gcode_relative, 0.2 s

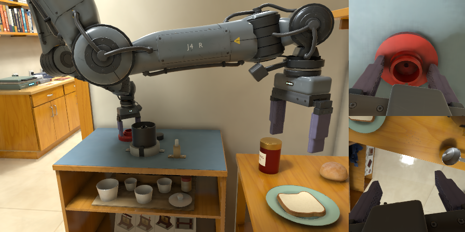R 538 -384 1108, 0 0 -100, 0 -100 0, 94. L 330 415 880, 0 0 -100, 98 20 0, 76. Base. Camera 155 -770 1298, 31 91 -28, 95 -33 -2

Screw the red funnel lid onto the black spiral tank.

T2 G91 G1 X-0.8 Y0.1 Z-0.2 A0.0 B0.0 C0.0 S45.0
